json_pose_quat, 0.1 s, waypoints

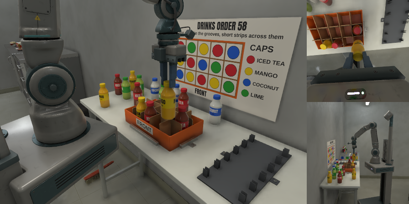R 313 -234 243, 0 -1 -100, -34 -94 1, 28. Base. Camera -226 -519 434, 77 50 -39, 53 -85 -2
{"arm": {"position": [0.313, -0.234, 0.243], "rotation": [0.003, 0.985, -0.172, -0.001], "gripper": 0.028}, "base": [0.000, 0.000, 0.000]}

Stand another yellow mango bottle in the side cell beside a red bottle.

{"arm": {"position": [0.337, -0.187, 0.230], "rotation": [0.003, 0.985, -0.171, 0.000], "gripper": 0.024}}
